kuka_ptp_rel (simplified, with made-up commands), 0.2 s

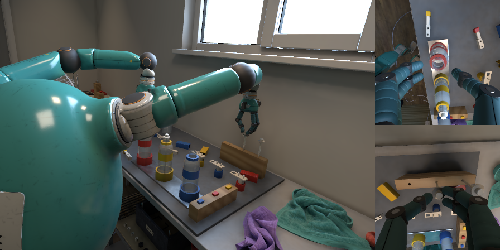R joints 115 86 -119 58 -64 86 -59, 462 -603 199, -5 -5 -100, -69 -72 7, 16, tips 0 -17 145, 12 16 146, -12 15 147. L joints 122 13 -76 70 -71 92 31, 388 -156 230, -1 2 -100, 61 -79 -2, 51, tips 0 34 145, 12 -33 147, -12 -33 146. Torso joints 475. Base. Camera -514 -393 510, 95 6 -31, 9 -99 8

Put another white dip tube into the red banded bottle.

R: PTP_REL {A1 -0.65, A2 -0.02, A3 0.05, A4 0.29, A5 0.12, A6 -0.69, A7 0.13}
R: GRIP(11.9)
R: SET_index({index_x 0.0, index_y -0.9, index_z 0.0})
R: SET_middle({middle_x 0.0, middle_y -1.1, middle_z -0.1})
L: GRIP(50.7)
